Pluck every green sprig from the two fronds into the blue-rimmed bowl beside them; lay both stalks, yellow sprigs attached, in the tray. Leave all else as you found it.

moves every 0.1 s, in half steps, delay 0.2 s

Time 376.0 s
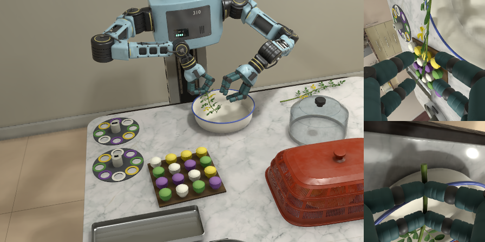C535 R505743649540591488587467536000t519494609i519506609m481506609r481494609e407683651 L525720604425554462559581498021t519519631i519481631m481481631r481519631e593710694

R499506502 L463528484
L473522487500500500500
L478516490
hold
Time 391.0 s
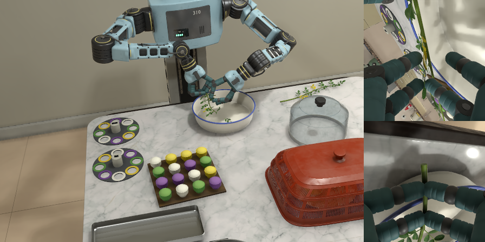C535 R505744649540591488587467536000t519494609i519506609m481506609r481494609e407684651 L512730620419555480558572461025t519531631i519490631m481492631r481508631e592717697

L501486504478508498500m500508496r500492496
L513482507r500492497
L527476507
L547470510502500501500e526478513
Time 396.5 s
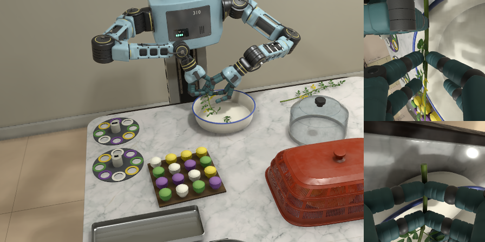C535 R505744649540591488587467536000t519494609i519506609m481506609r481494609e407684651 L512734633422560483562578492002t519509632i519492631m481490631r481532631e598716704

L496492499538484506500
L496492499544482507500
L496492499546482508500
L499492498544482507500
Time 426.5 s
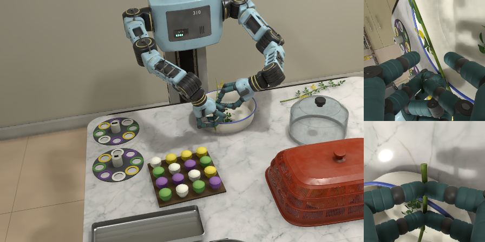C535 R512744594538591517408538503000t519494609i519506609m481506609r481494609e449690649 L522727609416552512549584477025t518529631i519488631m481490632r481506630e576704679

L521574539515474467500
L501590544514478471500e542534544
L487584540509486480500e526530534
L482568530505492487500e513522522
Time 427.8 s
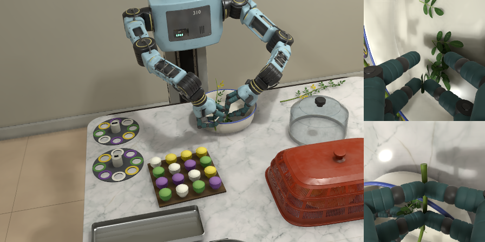C535 R512744594538591517408538503000t519494609i519506609m481506609r481494609e449690649 L527746617429571505571571495025t518529631i519488631m481489632r481507630e587711688

Lt500498500
L499496502502500501500t500493500i500491500m500489499r500513501
L507476506505502503500t500492500m500489499r500513501
L514452508510506509500t500495500r500511501
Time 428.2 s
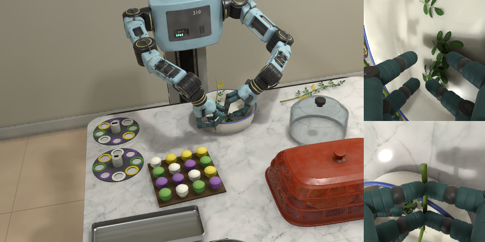C535 R512744594538591517408538503000t519494609i519506609m481506609r481494609e449690649 L527746617429571505571571495031t518531631i519484631m481487632r481509630e587711688

L519424505521514516500r500506500
L517410498529520522500r500503500
L503418490534524528500
L487438488536526528500
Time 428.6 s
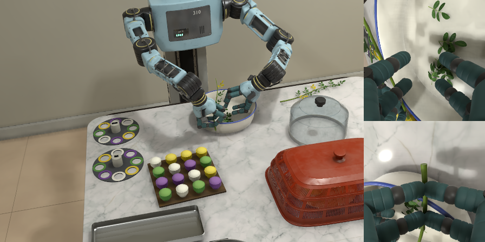C535 R512744594538591517408538503000t519494609i519506609m481506609r481494609e449690649 L529739618427567511567574497031t518524631i519477631m481477631r481522631e586708687

L465470499527520522500
L448500515517512513500
L448520524
L459522522
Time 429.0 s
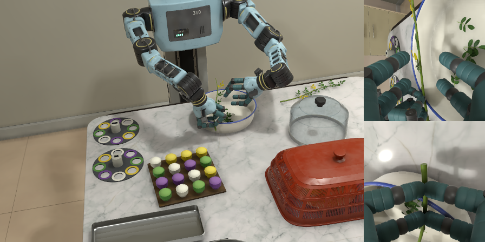C535 R512744594538591517408538503000t519494609i519506609m481506609r481494609e449690649 L528727616420550533555583505031t518524631i519476631m481476631r481523631e571699675

L475516516
L487508509
hold
hold
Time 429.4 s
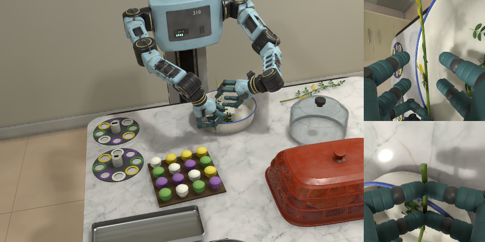C535 R512744594538591517408538503000t519494609i519506609m481506609r481494609e449690649 L521731619420548537553584506031t518524631i519476631m481476631r481523631e571704676

Lt500505500i500503500m500503500r500498500
Lt500506500i500504500m500503501r500496500
Li500504500m500503501
Li500505500m500504501r500496500
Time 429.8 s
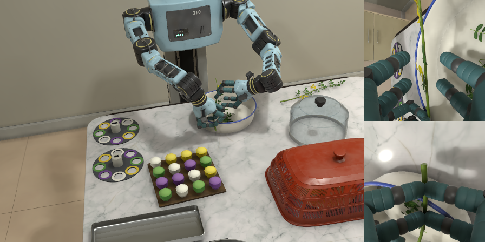C535 R512744594538591517408538503000t519494609i519506609m481506609r481494609e449690649 L520731620420548537553584506033t518526631i519477631m481477631r481522631e571704676

Li500505500r500495500
Li500505500m500504500r500495500
Li500505500m500505500r500495500
Li500504500m500505500r500495500
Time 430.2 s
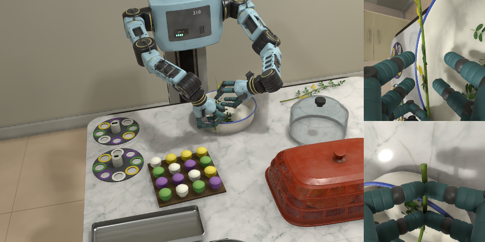C535 R512744594538591517408538503000t519494609i519506609m481506609r481494609e449690649 L520731620420548537553584506031t518530631i519483631m481481632r481517631e571704676

Lm500505500r500494499
Lm500506499r500494499
Lm500506499r500494499
Lr500494499
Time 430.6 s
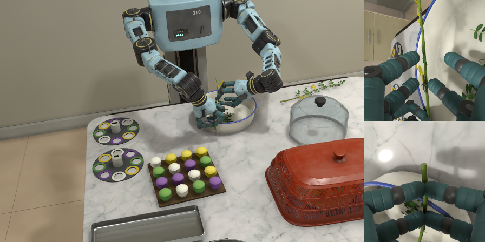C535 R512744594538591517408538503000t519494609i519506609m481506609r481494609e449690649 L520731620420548537553584506026t518530631i519487631m481487632r481511631e571704676

hold
L499498504498502501500m500505499r500493497
L497496503486504505500m500507498r500492496
L497494505473508509500m500508497r500492496
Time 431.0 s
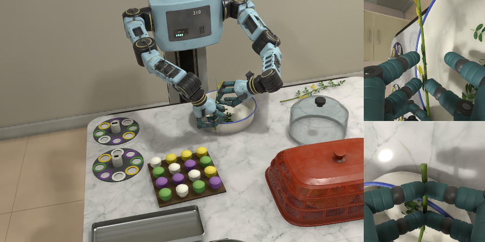C535 R512744594538591517408538503000t519494609i519506609m481506609r481494609e449690649 L520731620420548537553584506026t518530631i519487631m481489632r481507630e571704676

L497492505463512515500m500509497r500492496
L498490506458514518500
L499492504456516517500r500492496e519506513
L499490504457514515500
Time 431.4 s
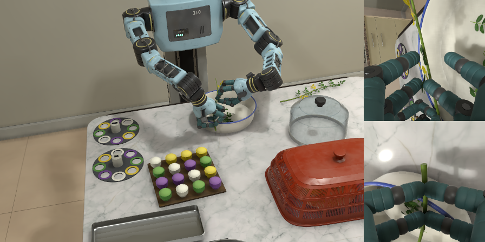C535 R512744594538591517408538503000t519494609i519506609m481506609r481494609e449690649 L520730620419548533546588486026t518530631i519487631m481490632r481506630e574707678

L498488501466512512500
L500484500479508509500
L512480493
L528478489498500501500
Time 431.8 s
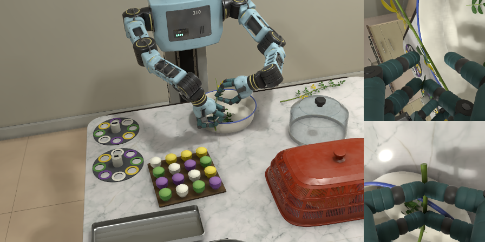C535 R512744594538591517408538503000t519494609i519506609m481506609r481494609e449690649 L520729620417548528538586466026t518530631i519487631m481490632r481506629e577707680

L546476483501494496500
L554480483504488491500
L549508496510472478500
L532542513515456465500
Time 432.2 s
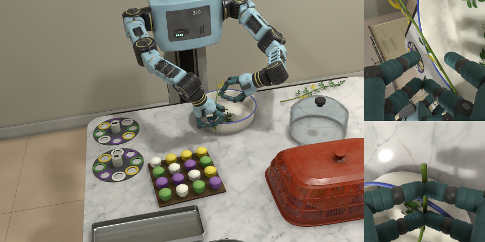C535 R512744594538591517408538503000t519494609i519506609m481506609r481494609e449690649 L525725617417549527538585464026t518530631i519487631m481490632r481506629e577705679

L508578523517448459500
L490594522514452462500
L479592515510466471500e524526533
L477574508507478481500
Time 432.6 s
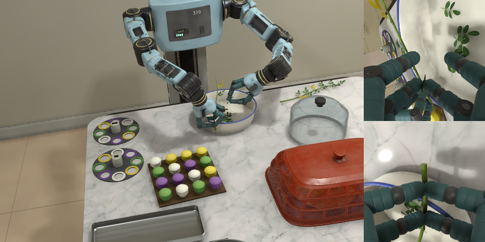C535 R512744594538591517408538503000t519494609i519506609m481506609r481494609e449690649 L530733618423563512561577484026t518530631i519487631m481490632r481506629e586707686

L484546504
hold
hold
Ri500488488
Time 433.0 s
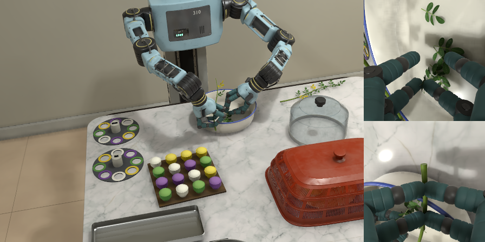C535 R512744594538591517408538503000t519494609i519506609m481506609r481494609e449690649 L527746620429571505570571495026t518530631i519487631m481490632r481506629e589711690

hold
hold
hold
hold
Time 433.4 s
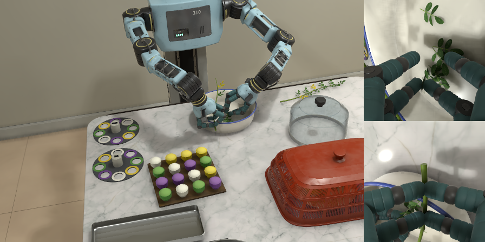C535 R512744594538591517408538503000t519494609i519506609m481506609r481494609e449690649 L527746620429571505571571495026t518530631i519487631m481490632r481506629e589711690

hold
hold
hold
hold
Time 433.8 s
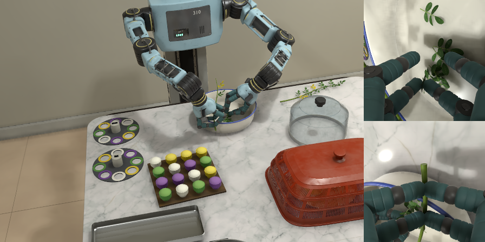C535 R512744594538591517408538503000t519494609i519506609m481506609r481494609e449690649 L527746620429571505571571495026t518530631i519487631m481490632r481506629e589711690

hold
L498500499m500501499r500499500
Lm500501500r500499500
Lt500502500i500498500m500499500r500501500
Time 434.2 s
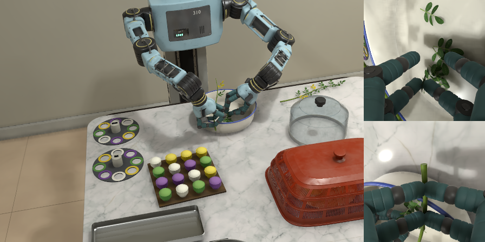C535 R512744594538591517408538503000t519494609i519506609m481506609r481494609e449690649 L527746620429571505570571495026t518530631i519487631m481490632r481506629e589711690

Lt500504500i500496500m500497500r500503500
Lt500501500
Lt500497500
Lt500496500i500495500m500496499r500506500
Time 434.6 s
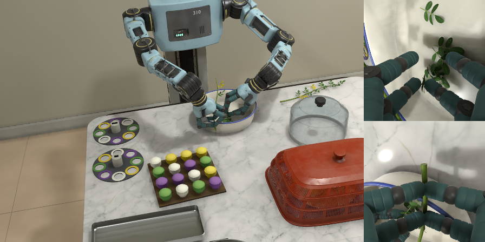C535 R512744594538591517408538503000t519494609i519506609m481506609r481494609e449690649 L527746619429571505570571495030t518532631i519485631m481488633r481508630e588711690

Lt500494500i500492500m500488499r500513501
Lt500495500m500489499r500513501
hold
L502492507502500501500m500497499
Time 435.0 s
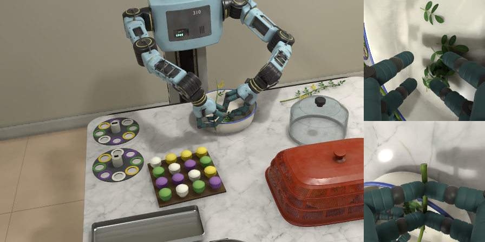C535 R512744594538591517408538503000t519494609i519506609m481506609r481494609e449690649 L527746619429571505570571495032t518526631i519478631m481479632r481519631e588711690

L508476523505498503500r500502500
L517452538512498509500
L526422552522496518500
L526404552533494525500
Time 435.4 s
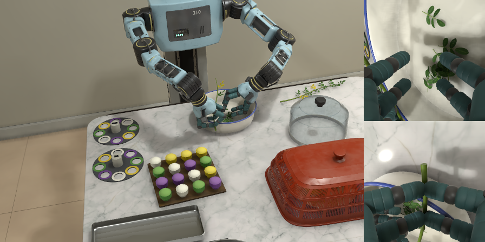C535 R512744594538591517408538503000t519494609i519506609m481506609r481494609e449690649 L528744621429570506570572497032t518524631i519476631m481476631r481523631e589711691

L514402535541492533500
L494422515543494534500
L467464508532496527500
L450500510521498516500
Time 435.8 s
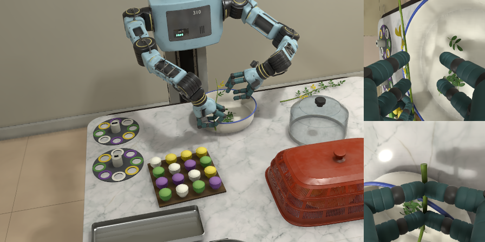C535 R512744594538591517408538503000t519494609i519506609m481506609r481494609e449690649 L531727629417554516556581517032t518524631i519476631m481476631r481523631e594710694

L449520511e486516496
L462520511e492510498
L478512507
hold
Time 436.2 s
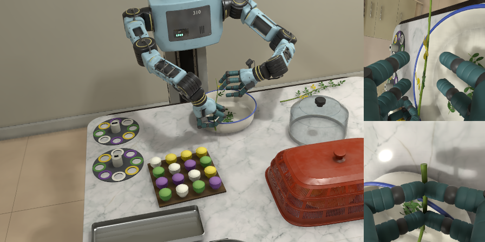C535 R512744594538591517408538503000t519494609i519506609m481506609r481494609e449690649 L524727630414547519550583525032t518524631i519476631m481476631r481523631e591712693

hold
hold
Lt500506500i500504500m500503501r500497501
Li500504501r500496501
Li500504500m500503501r500495500
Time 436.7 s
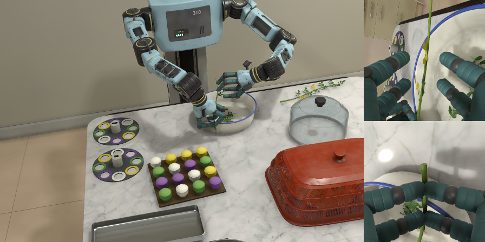C535 R512744594538591517408538503000t519494609i519506609m481506609r481494609e449690649 L522728631414546519550583525032t518524631i519476631m481476631r481523631e591712693

Li500505500m500504501r500494500
Li500506499r500494499
Lm500504500r500494499
Li500505499m500505500r500494499
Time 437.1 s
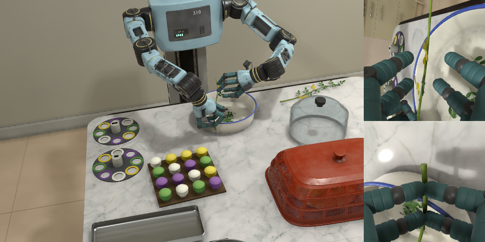C535 R512744594538591517408538503000t519494609i519506609m481506609r481494609e449690649 L522728631414546519550583525032t518530631i519481632m481480632r481518631e591712693

Li500504500m500505500r500494499
Lm500505500r500494499
Lm500506499r500494499
Lm500506499r500495499
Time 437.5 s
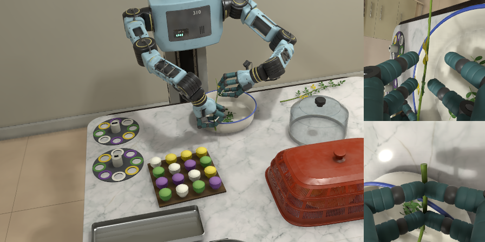C535 R512744594538591517408538503000t519494609i519506609m481506609r481494609e449690649 L522728631414546519550583525027t518530631i519487631m481486632r481510630e591712693

hold
Lr500497499
L498498501498502501500m500504499r500495498
L498496501485506502500m500506499r500493498
L496494501472510503500m500507498r500493497
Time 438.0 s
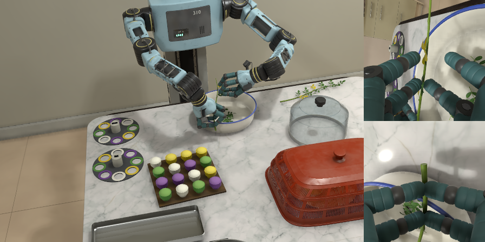C535 R512744594538591517408538503000t519494609i519506609m481506609r481494609e449690649 L522728631414546519550583525026t518530631i519488631m481490632r481507630e591712693

L496492501462514504500m500507497r500492497
L495490503455516507500m500507497r500492496
L495490503453518506500
L496488501455516507500
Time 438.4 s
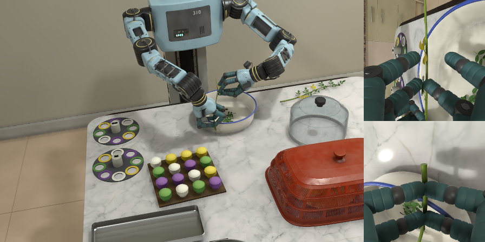C535 R512744594538591517408538503000t519494609i519506609m481506609r481494609e449690649 L522728630414547518549586511026t518530631i519488631m481491632r481506630e591713693

L498488499465512505500
L500484500478508505500
L513480497489504501500
L526476495
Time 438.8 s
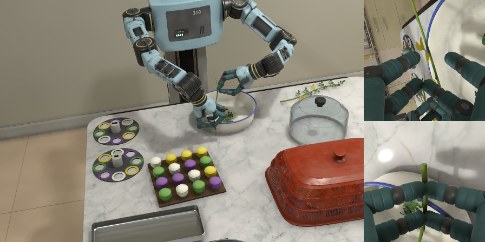C535 R512744594538591517408538503000t519494609i519506609m481506609r481494609e449690649 L521726630413548513546587484026t518530631i519488631m481491632r481505629e592714695

L546476491501498496500
L554482491502496492500
L546518498506488477500e520478509
L526562505509480465500e523488516
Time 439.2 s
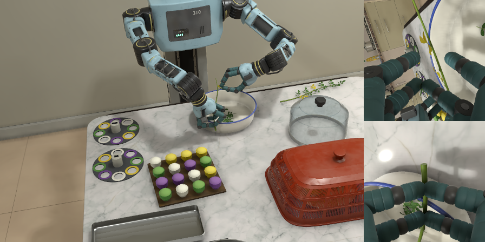C535 R512744594538591517408538503000t519494609i519506609m481506609r481494609e449690649 L526722629413548512545587479026t518530631i519488631m481491632r481505629e593713695

L501598504513478460500e512500516
L484610498511480466500
L475598491507486475500
L476576490505490483500
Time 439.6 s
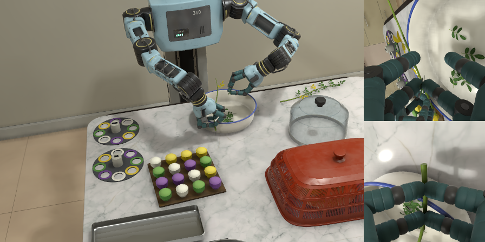C535 R512744594538591517408538503000t519494609i519506609m481506609r481494609e449690649 L531733629423564507563577490026t518530631i519488631m481491632r481505629e596711697

L483544493
hold
hold
hold
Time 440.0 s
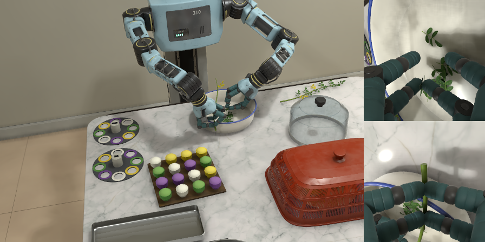C535 R512744594538591517408538503000t519494609i519506609m481506609r481494609e449690649 L528746627429570505570571496026t518530631i519488631m481491632r481505629e593713696

hold
R497496503 Lm500501500r500500499
R495488505 L500496500m500499500r500499500
R490466506500498500500 L508480500t500502500i500498500m500498500r500502500
R479446511498492499500 L521458499t500503500i500496500m500497500r500503500
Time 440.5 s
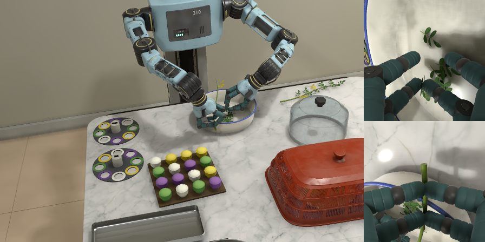C535 R512744594538591517408538503000t519494609i519506609m481506609r481494609e449690649 L528746627429571505571571496026t518530631i519488631m481490632r481506629e593713696

R450446526498476499500 L537426499t500499500
R421462541498460499500 L551404501t500496500i500494500m500495499r500506500
R398480556497444503500 L563396506500498500500t500493500i500491500m500488499r500514501
R390492564494432507500e401494499 L568400516500496500500t500494500r500514501
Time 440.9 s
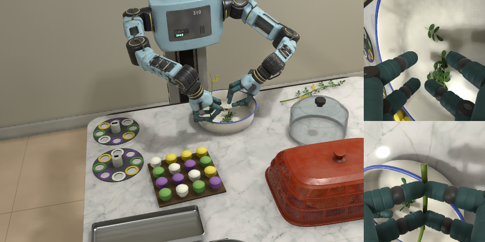C535 R508737596536591519408538495000t519494609i519506609m481506609r481494609e443687647 L532738626429571504570571496030t518531631i519484631m481487632r481508629e595711696

R395496568491424512500 L577416537500490500500e545464541
R407498564487418517500 L586430558500484500500e558466569
R426498547484416523500 L593442572500480500500r500503501e563466591
R441498528477416523500 L596446577500478500500
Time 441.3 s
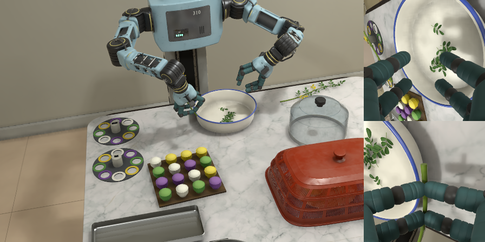C535 R490735606523594526415533458000t519494609i519506609m481506609r481494609e424686647 L545722630429571501571571498032t518524631i519476631m481476631r481522630e601704699

R453498513471418523500 L596448577500478500500
R455498507468418520500 L592452576502478501500
R456498503464420518500 L576458565502482501500
R455498505464418511500 L559466553502486501500
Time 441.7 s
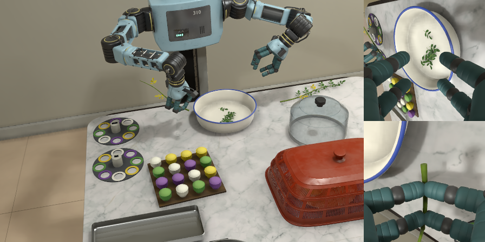C535 R479735611499599517443514419000t519494609i519506609m481506609r481494609e418683647 L562712642430571491570571507032t518524631i519476631m481476631r481524631e611698717

R456498503463418507500 L533478531
R454498502467418502500
R452500502472416497500e416492536
R450500501477416494500
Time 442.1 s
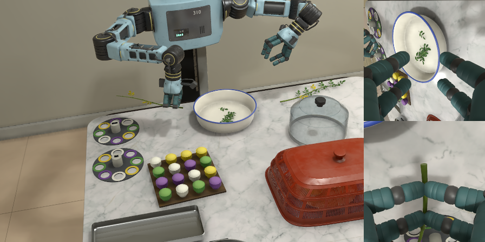C535 R471735611490599492489490401000t519494609i519506609m481506609r481494609e410681650 L571707650431571486569571513032t518524631i519476631m481476631r481524631e615691730

R448498503486414492500
R446498502491412494500
R446498500499412496500
R447498496504412499500
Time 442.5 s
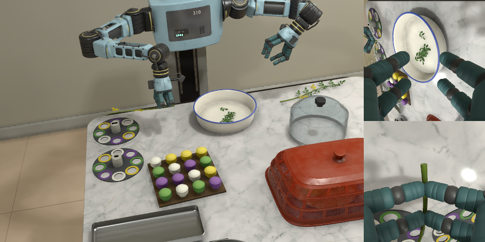C535 R462735610504597476544477413000t519494609i519506609m481506609r481494609e392681659 L571707650431571486569571514032t518524631i519476631m481476631r481524631e615691731

R449498497509412504500
R449498497512412509500
R449498497513412514500
R450498495514412518500e508492494
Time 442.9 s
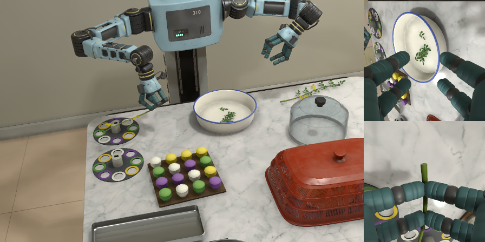C535 R454735610513598483578479441000t519494609i519506609m481506609r481494609e385683664 L571707650431571486569571514032t518524631i519476631m481476631r481524631e615691730

R444498492511416520500e508488494
R434498485507420520500
R414498473504430518500
R396498462502440515500
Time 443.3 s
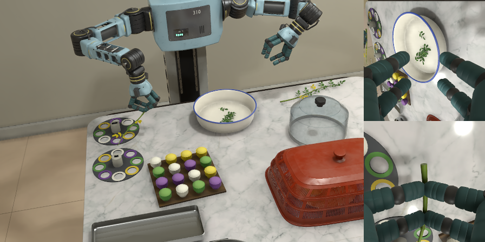C535 R445734609509600497599491487000t519494609i519506609m481506609r481494609e385682664 L571707650431571486569571514032t518524631i519476631m481476631r481524631e615691731

R384498455501448513500
R378500451499454512500
R376500453499456510500
R374498452498458508500
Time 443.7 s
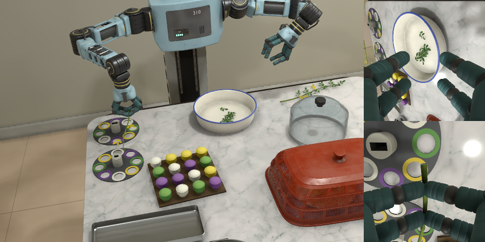C535 R427734602501600500597499523000t519494609i519506609m481506609r481494609e384682665 L571707650431571486569571514032t518524631i519476631m481476631r481524631e615691730

R372498454498460506500e500496500
R375498457498462506500e502494499
R394498464498468506500
R418498474499476504500
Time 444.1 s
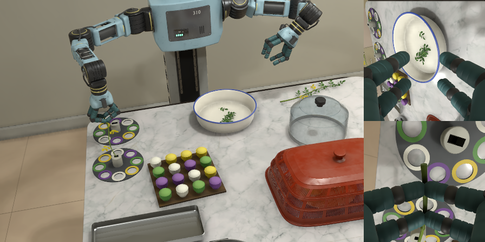C535 R403734593498600500587502549000t519494609i519506609m481506609r481494609e383681667 L571707650431571486569571514032t518524631i519476631m481476631r481524631e615691730

R452500485
R477500494
hold
R500498500497500503500
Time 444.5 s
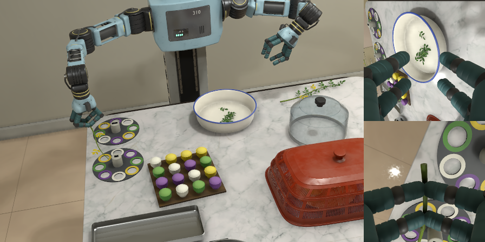C535 R392734590497600500582503557000t519494609i519506609m481506609r481494609e384681666 L571707650431571486569571514032t518524631i519476631m481476631r481524631e615691731

hold
hold
hold
hold
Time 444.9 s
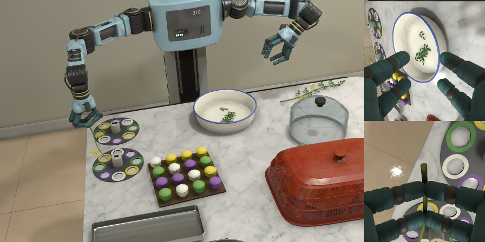C535 R392734589495600499582505558000t519494609i519506609m481506609r481494609e384681666 L571707650431571486569571514032t518524631i519476631m481476631r481524631e615691731

hold
L501500502
R502500501
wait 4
R499498502501500498500 B499496502
B498490507
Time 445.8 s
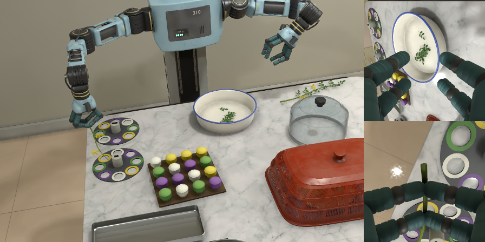C535 R392734589495600499582505558000t519494609i519506609m481506609r481494609e384681666 L571707650431571486569571514032t518524631i519476631m481476631r481524631e615691731

B497482512
L495498503 B495474517
B494466521
B493459525
